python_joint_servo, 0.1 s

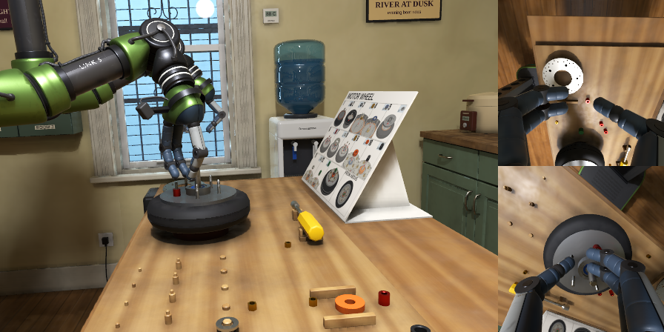R joints -35 1 110 -38 -104 -106, 426 -48 142, -3 4 -100, -64 77 5, 16, tips 0 -17 146, 12 16 147, -12 15 147. L joints 26 -6 121 20 -80 152, 442 361 169, 0 0 -100, 100 -7 0, 30, tips 0 24 129, 12 -23 131, -12 -23 131. Torso joints 777. Base. Camera 486 -800 284, 7 98 -18, 100 -8 -4
right.servo_j([-0.618, 0.013, 1.916, -0.668, -1.813, -1.849])
right.gripper.move(0.016)
right.move_thumb(0.000, -0.017, 0.146)
right.move_index(0.012, 0.016, 0.147)
right.move_middle(-0.012, 0.015, 0.147)
left.servo_j([0.462, -0.103, 2.111, 0.341, -1.394, 2.652])
left.gripper.move(0.030)
left.move_thumb(0.000, 0.024, 0.129)
left.move_index(0.012, -0.023, 0.131)
left.move_middle(-0.012, -0.023, 0.131)
torso.move(0.777)
base.move(0.000, 0.000, 0.000)

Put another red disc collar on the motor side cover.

right.servo_j([-0.455, 0.056, 1.870, -0.647, -1.747, -1.931])
right.move_middle(-0.012, 0.016, 0.147)
left.gripper.move(0.031)
